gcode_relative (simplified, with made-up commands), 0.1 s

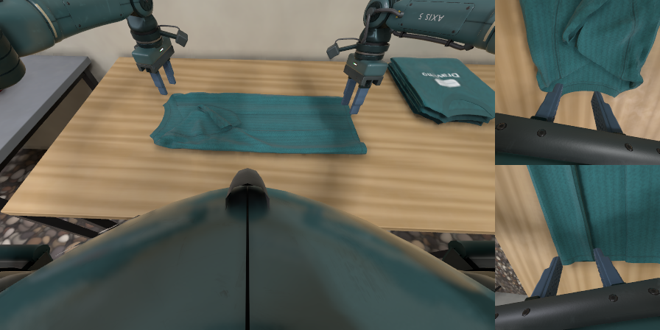R 535 -294 915, -27 -1 -96, 96 0 -27, 50. L 620 247 921, 0 0 -100, -97 26 0, 46. Base. Head 0 57. Camera 98 -1 1277, 54 0 -84, 0 -100 0

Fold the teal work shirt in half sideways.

M100 (base) 4.9 12.5 1.0
